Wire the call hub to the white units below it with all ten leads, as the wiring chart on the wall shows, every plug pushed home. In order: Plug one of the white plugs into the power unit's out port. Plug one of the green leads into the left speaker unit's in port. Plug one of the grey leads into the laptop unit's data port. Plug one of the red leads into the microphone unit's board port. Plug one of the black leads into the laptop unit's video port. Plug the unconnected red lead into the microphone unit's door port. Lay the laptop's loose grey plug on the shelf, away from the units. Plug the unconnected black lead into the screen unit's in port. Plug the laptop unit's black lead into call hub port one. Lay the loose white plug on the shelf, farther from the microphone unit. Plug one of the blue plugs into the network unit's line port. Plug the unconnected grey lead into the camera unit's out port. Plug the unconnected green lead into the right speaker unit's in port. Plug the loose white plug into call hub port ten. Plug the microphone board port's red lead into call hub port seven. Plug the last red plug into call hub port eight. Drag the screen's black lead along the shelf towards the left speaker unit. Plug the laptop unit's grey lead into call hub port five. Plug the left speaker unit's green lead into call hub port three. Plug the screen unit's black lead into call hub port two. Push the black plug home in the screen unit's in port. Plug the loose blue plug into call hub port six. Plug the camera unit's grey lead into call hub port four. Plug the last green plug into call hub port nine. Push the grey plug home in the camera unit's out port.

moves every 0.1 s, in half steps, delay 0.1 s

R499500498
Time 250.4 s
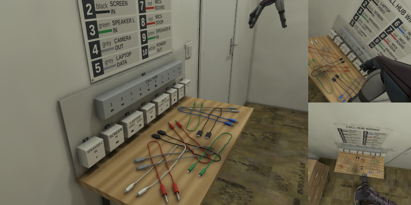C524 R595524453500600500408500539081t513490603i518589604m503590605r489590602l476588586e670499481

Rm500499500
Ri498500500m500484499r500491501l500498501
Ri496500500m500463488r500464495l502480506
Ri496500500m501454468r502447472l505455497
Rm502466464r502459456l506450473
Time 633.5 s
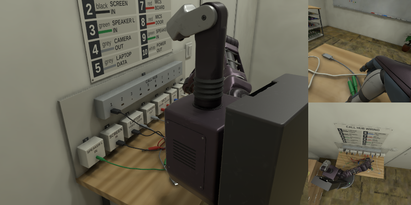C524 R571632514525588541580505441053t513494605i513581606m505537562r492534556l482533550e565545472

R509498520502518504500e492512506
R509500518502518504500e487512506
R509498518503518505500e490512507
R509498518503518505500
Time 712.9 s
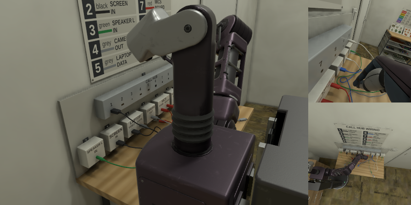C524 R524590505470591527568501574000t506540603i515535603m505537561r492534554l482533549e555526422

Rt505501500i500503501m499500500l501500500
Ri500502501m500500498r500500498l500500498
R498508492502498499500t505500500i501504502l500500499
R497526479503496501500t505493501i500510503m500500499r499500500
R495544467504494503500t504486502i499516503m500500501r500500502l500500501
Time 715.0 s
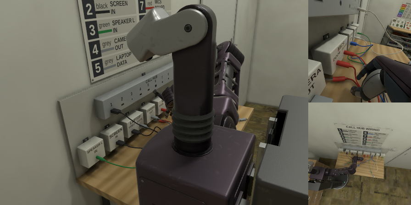C524 R512626495465588534569500572009t512524604i513555606m505537562r492534555l482533550e556546434

R485534511
R493536512
R504532514
R514524520503502501500
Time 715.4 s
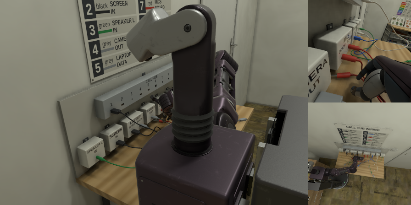C524 R509633498466588533570500571009t512524604i513555606m505537562r492534555l482533550e553554438

R523514525
R526506527
R520508519
R515514513
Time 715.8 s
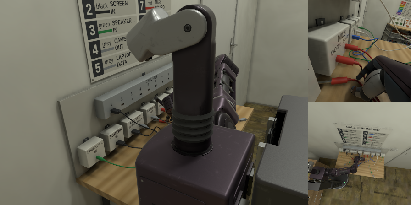C524 R514636503466587534571500571009t512524604i513554606m505537562r492534555l482533550e554557439

R507516506
R505516502i500501500
R502512499
Ri499503500
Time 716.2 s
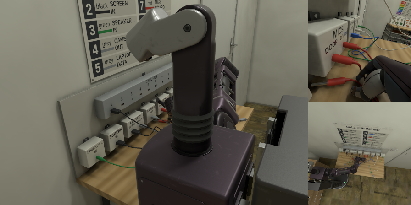C524 R515639504466587535571500571008t512524604i513552605m505537562r492534555l482533550e555560439

R502504499498500501500
Ri499504500
Ri499505500
R502504499497500499500t501504501i500499501
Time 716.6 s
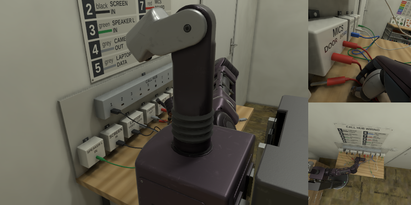C524 R515639504465587534571500571008t512524604i513552605m505537562r492534555l482533550e555560439

R503504501493500494500t500504500
R504506503492500493500t500505500i500498501
R502506504491500491500t499506500i500496500
R502508504492500493500i500496500
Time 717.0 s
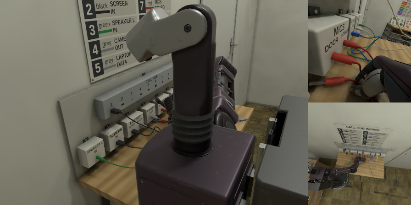C524 R516640505468589532571500571004t514527605i514549605m505537562r492534555l482533550e553559440

R501508502t499506499i500496500
Rt498508499i500496500
Rt498508499i500496500
Ri501495499
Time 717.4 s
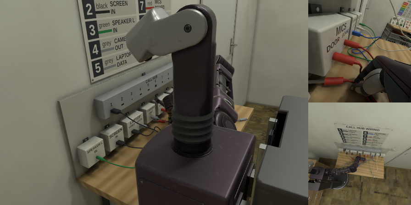C524 R516639505470591529570501571000t514529606i514544606m505537562r492534555l482533550e551558440

Rt498510498i501495498
Rt498511498
hold
Rt499519494i502487495m500500498r500500499l500500498
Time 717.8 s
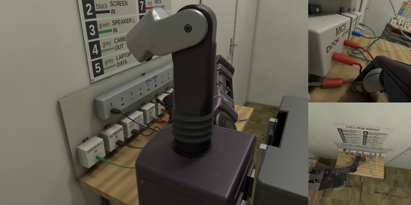C524 R516639505470591528570501571000t514530607i514543605m505537562r492534555l482533550e551558440

Rt501527489i504480490m500500497r500500497l501500498
Rt501529487i504477488l501500498
Rt500528488m500500497r500500498l501500498
Rr500500498l500500498
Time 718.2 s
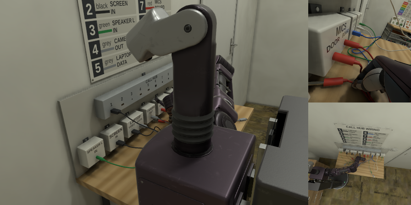C524 R516640505470591528570501571000t515534606i514541605m505537559r492534553l483533548e551558440

Rm500500497r500500498l500500498
Rr500500498l500500498
Rm500500497r500500498
Rr500500498l500501498
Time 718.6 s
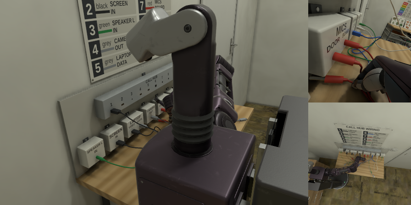C524 R516640505470591529570501571000t515534606i514541605m505537556r492534550l482533545e551558440

Rm500500498r500500498
Rm500501498r500501498
Rl500501499
hold
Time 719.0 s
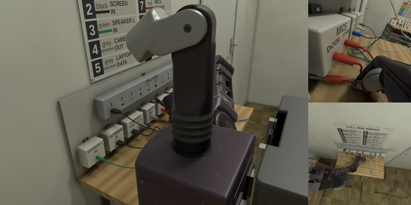C524 R516640505470591529570501571000t515534606i514541605m505538553r492534548l482534544e551558440

Rr499501499
R503504496
R504496489
R502488481498500496500r500501500
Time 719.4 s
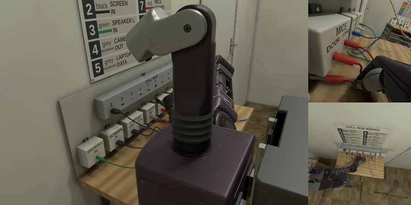C524 R516640505470591528570501571000t515534606i514541605m505538553r491535547l482535543e551558440

R499482474
R495480471t500520492i503484492
R496482473t499514495i502489496r500501499
R496486478
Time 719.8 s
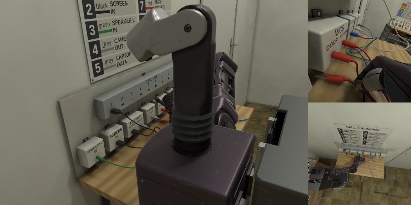C524 R516636500472592528570500571000t514534606i514542605m505538553r491536547l482535543e553555438

R498492487
hold
hold
R503482488
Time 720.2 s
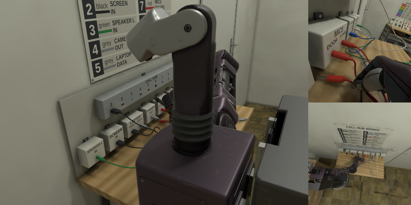C524 R516635498472592528570500571000t515534606i515541605m505538553r492537547l482535543e554553438

R509464473503502501500
R516448464503504501500
R522442463500508500500t499515495i501488495
R529438468497516499500t500518494i502486494
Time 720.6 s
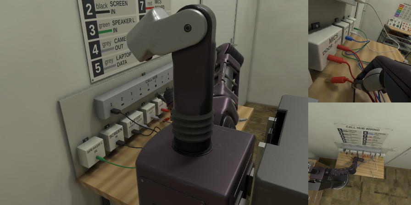C524 R518628493472591529572500570000t515533606i515541605m505538553r492537547l482535543e556548435

R534438473496524497500t499520492i501484492
R538442477496532497500t499523491i501482491
R540450481496536497500t500525490i503480490e492456475
R541462485496538497500t501527489i504478488
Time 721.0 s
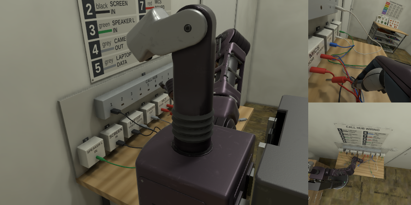C524 R524617489477592532581500559000t514534606i514541605m505538553r492537547l482535543e557536428

R542476487496538497500
R544488490496540497500t500524491i503481491
R542496491497540499500t500521492i503483492
R543498493497540499500t500515495i502488495
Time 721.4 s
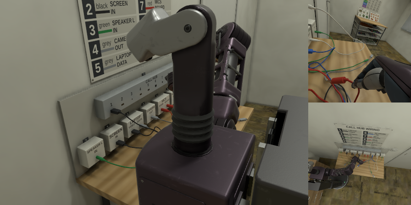C524 R535612486488593535595500531000t514534606i515541605m505538553r492537547l482535543e556531425

R540500492497538499500t499515495e484496503
R541500494497538499500e473492504
R541502494497540499500e477496507
R541506494496540500500e481504511
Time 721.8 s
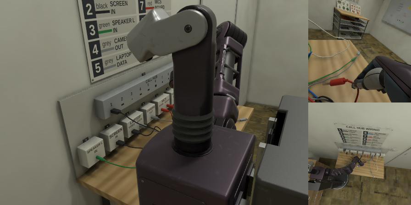C524 R543612485498594535600501505000t514534606i514542605m505538553r492537547l482535543e553530426

R540510496496540500500e477506513
R539512497497538499500e472508516
R539514497497538499500t500517494i503487494e475512517
R535514499497534499500e484518517
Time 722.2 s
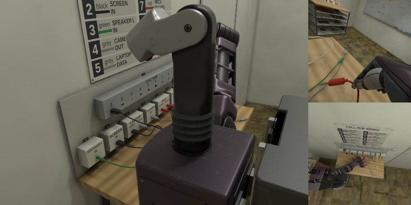C524 R552614484507594532597500477000t514534606i514542605m505538553r492537547l482535543e549531428

R530512499498528501500e489518514
R519506498498518501500t500515495i503487495e491510509
hold
R499498498
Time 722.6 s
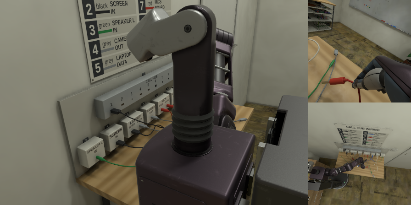C524 R557617485512595529592501461000t514534606i514542605m505538553r492537547l482535543e546533430

hold
hold
hold
hold
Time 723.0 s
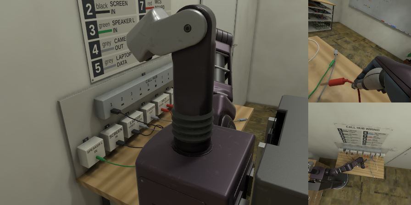C524 R557617485512595529592500461000t514534606i514541605m505538553r492537547l482535543e545534431

hold
hold
hold
hold
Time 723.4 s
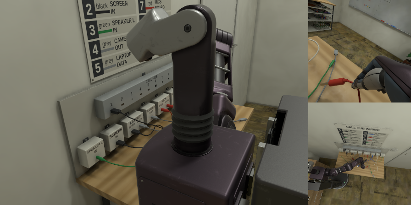C524 R557617485512595529592500461000t514534606i514541605m505538553r492537547l482535543e545534431

R499516494
R498534487
R497552484
R496558482
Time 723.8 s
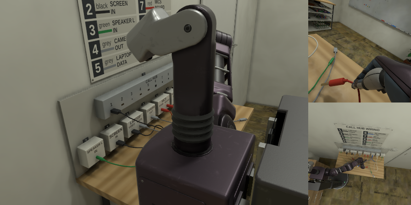C524 R557621483512595529592500461000t514534606i514541605m505538553r492537547l482535543e545535432

R496562482
R496560482
R498550486
R498536490
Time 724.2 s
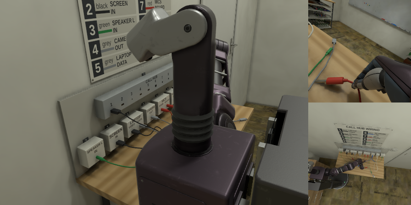C524 R556634480512595529592500461000t514534606i514541605m505538553r492537547l482535543e544541435

R497524493
R497518495
R499512494
hold
